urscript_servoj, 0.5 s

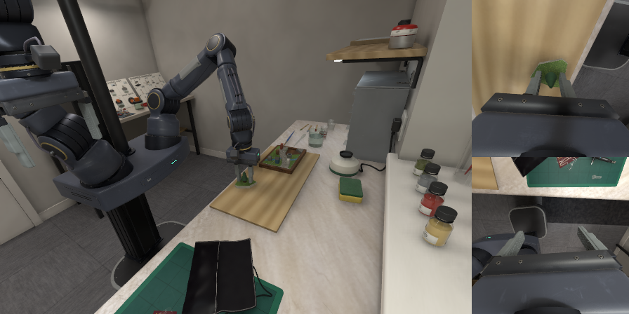R joints -8 -10 -10 104 -22 85 0, 313 -326 1117, 0 0 -100, 0 -100 0, 110. L joints 1 55 20 96 -51 49 -35, 482 83 814, 0 0 -100, -100 -5 0, 36. Torso joints 507. Base. Camera 762 -512 1253, -41 79 -47, 90 42 -9
servoj([-0.1340, -0.1785, -0.1745, 1.8231, -0.3822, 1.4874, -0.0068]) # right
rq_move(0) # right
servoj([0.0096, 0.9527, 0.3555, 1.6695, -0.8932, 0.8606, -0.6032]) # left
rq_move(173) # left
set_torso([0.507])
set_base([0.000, 0.000, 0.0000])

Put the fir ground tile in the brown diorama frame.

servoj([0.0104, 0.9505, 0.3565, 1.6702, -0.8913, 0.8632, -0.6051]) # left
rq_move(255) # left
set_base([0.000, 0.000, 0.0001])
